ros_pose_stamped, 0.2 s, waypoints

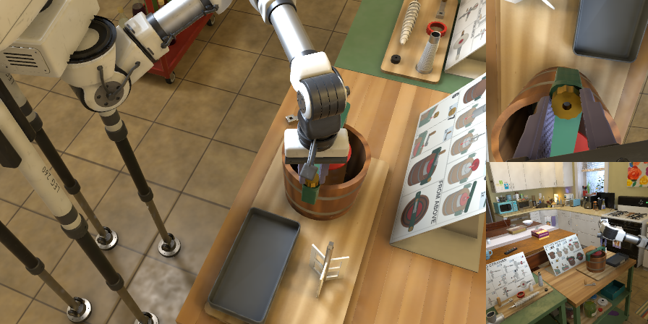R 689 -96 223, 0 -1 -100, -99 -15 0, 27. Camera 687 -621 987, -15 57 -81, 98 18 -5
pose: {position: {x: 0.6886, y: -0.0956, z: 0.2231}, orientation: {x: 0.759, y: -0.651, z: 0.001, w: 0.002}}
gripper: {position: 0.0270}

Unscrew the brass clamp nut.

pose: {position: {x: 0.6886, y: -0.0947, z: 0.2231}, orientation: {x: 0.759, y: -0.651, z: 0.001, w: 0.002}}
gripper: {position: 0.0420}
